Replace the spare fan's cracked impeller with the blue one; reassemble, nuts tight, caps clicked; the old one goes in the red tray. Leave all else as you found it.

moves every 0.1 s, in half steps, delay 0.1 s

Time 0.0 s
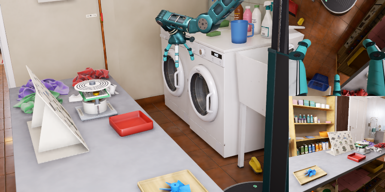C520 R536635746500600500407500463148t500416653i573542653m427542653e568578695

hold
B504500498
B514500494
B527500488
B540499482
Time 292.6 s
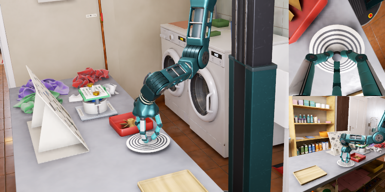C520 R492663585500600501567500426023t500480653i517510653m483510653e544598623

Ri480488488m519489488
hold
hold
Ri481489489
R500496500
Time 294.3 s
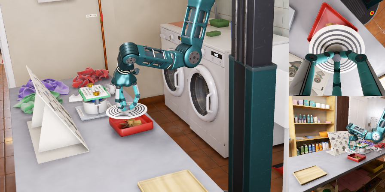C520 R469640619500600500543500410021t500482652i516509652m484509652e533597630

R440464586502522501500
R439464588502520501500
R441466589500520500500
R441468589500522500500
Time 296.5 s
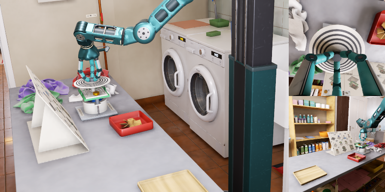C520 R431629675500600500497500400021t500482652i516509652m484509652e496574649

hold
R500502500
R503504500
R503506500
R500508500
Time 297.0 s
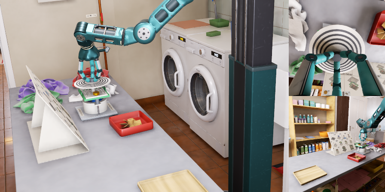C520 R431630675500600500497500400021t500482652i516509652m484509652e496575649

R500508500
R500508500
R500512500
R500512500
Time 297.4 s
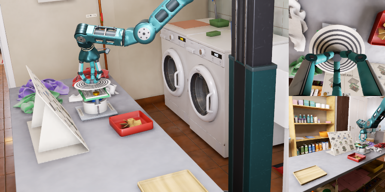C520 R431632675500600500497500400021t500482652i516509652m484509652e496575649

R500508500
R502508501
R502514501
R500518500t500519489i475485484m526485482
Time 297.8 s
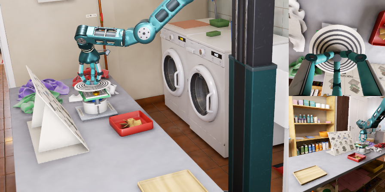C520 R431633675499600500497500400020t500482652i516509652m484509652e496574649

R500522500
R500526500
R502530501t500519490i474485483m525485483
R502534501
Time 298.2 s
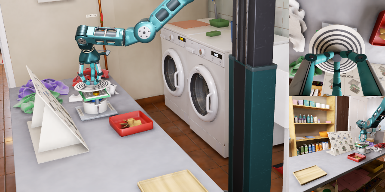C520 R431633675499600500497500400020t500482651i516509651m484509652e496574649

R502534501
R493504502
hold
R493506502500500500500
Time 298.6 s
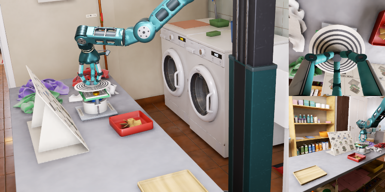C520 R431633675501600500497500400020t500482651i516509652m484509651e495573649

R496504502
hold
hold
Rt500512495i483490491m516491492
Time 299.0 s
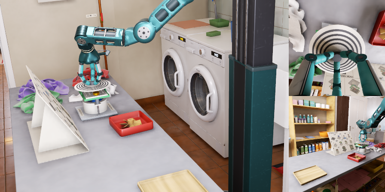C520 R431633675500600500497500400020t500482651i516509652m484509651e495574649

Rt500502499i497498499m503498499
R496502502t500499500i501500500m499500500
R496500502i499500500
R496490502i500500499
R497476500t500499500m499500500
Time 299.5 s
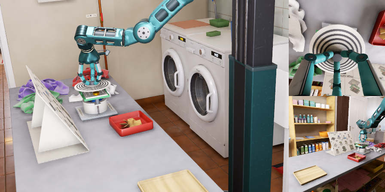C520 R431633675500600500497500400025t500480652i518511653m482510652e496574649

R510454498t500493500i505503499m494503500
R529440494t500487501i511506500m489506501
R552448490i510506501
R566464486
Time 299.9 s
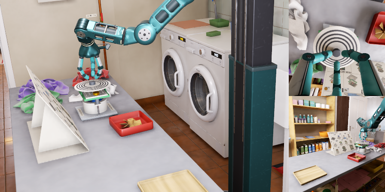C520 R434622674499600500497500400040t500471652i525514652m476514652e500578648

R556480488m497502500
R536490492t500499500
R517498496
hold
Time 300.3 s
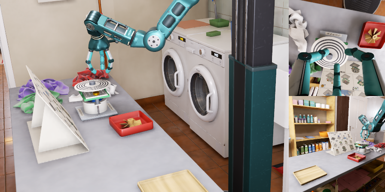C520 R445618672499600500497500400049t500467652i528516652m472516653e506584647

R500500500
hold
hold
hold
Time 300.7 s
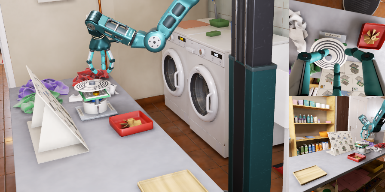C520 R445618672500600500497500400050t500467652i529516652m471517653e506584647

hold
hold
hold
hold
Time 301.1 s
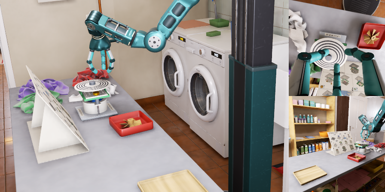C520 R445618672500600500497500400050t500467652i529516652m471517653e506584647

hold
hold
hold
hold
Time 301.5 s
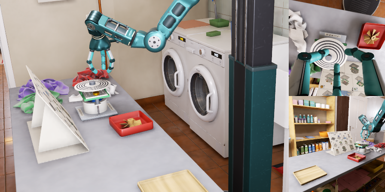C520 R445618672500600500497500400050t500467652i529516652m471517653e506584647

done
